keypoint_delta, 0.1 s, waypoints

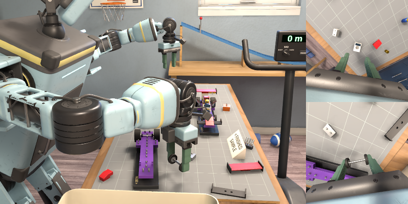R 65 472 802, 0 100 0, 53 0 -85, 59. L 80 385 1631, 0 100 0, -80 0 -60, 48. Base. Camera 528, 0 34 94, 100 1 0

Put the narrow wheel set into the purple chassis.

R476478500493500482509500520 L500501500 B500500500
